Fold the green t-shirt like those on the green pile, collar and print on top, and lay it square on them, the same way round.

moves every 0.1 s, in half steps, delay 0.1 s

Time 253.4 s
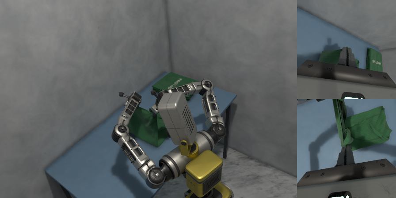C537 R478779568464588532567500575003e561745581 L434779607465564568562461569004e434746500

R470500483500490500500 L456500469500490500500 B500500476
R468500482501490502500 L454500469500490500500 B500500476
R466500483501490502500 L453500468500490500500 B500500475
R468500482500492500500 L455500467500490500500 B500500475
R468500482500492500500 L455500467500490500500 B500500475
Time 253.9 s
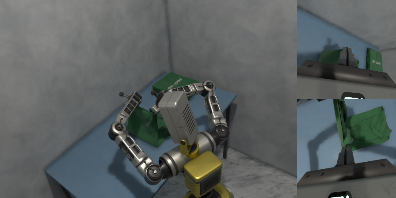C537 R478779568464588532567500575003e564745577 L434779607465564568562461569004e429744502

R466500483500490500500 L453500468500490500500 B500500475
R466500483500490500500 L451500468500490500500 B500500475
R468500482500490500500 L451500468500490500500 B500500475
R467500480500490500500 L453498466500490500500 B500500475
R466500483500490500500 L453498466500490500500 B500500476
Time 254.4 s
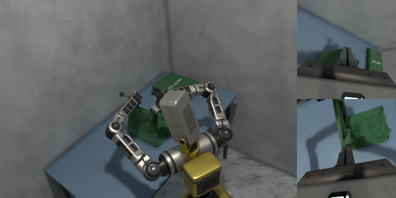C537 R479779568465588532567500574003e566745573 L434779608465564568562461569004e425743504

R466500483500490500500 L453500468500490500500 B500500476
R466500483501490502500 L453502468500490500500 B500500476
R468498482501490502500 L453500468500490500500 B500500476
R468498482500490500500 L454498469500490500500 B500500476
R468500482500490500500 L456500469500490500500 B500500476
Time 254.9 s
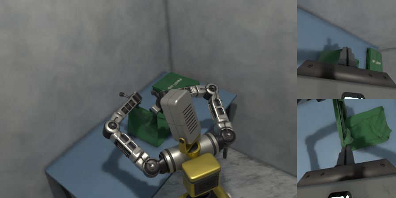C537 R479779568464588532567500575003e567745568 L434779607465564568562461569004e421743506

R468500484500492500500 L456502469500490500500e479496469 B500500477
R468500484500492500500 L456500469500490500500 B500500478
R468498482500490500500 L456498469500492500500 B500500478
R470500483500490500500 L456500471500492500500 B500500478
R471500485501492502500 L458500470500490500500 B500500479
